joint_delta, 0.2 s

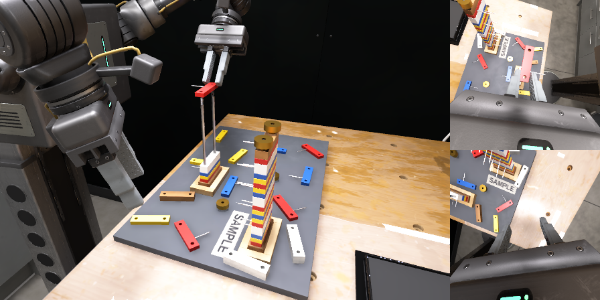R joints 140 62 -117 134 -74 16 -43, 425 -347 218, 27 13 -95, 44 -90 0, 60. L joints 121 26 -103 112 -36 27 -82, 449 -10 270, -9 -62 -78, -99 14 0, 19. Torso joints 705. Base. Camera 612 -628 436, -19 86 -48, 98 21 -1

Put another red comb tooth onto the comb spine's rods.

L496499499500501495497490 B500500500
